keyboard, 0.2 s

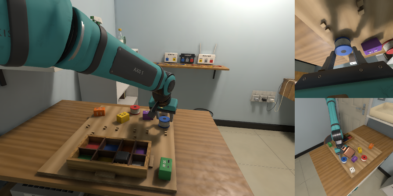R 89 347 625, 17 88 44, -94 0 35, 53. Camera 402, 1 37 93, 100 -3 0

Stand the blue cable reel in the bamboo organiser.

> a8 r24 s7 q1 x1
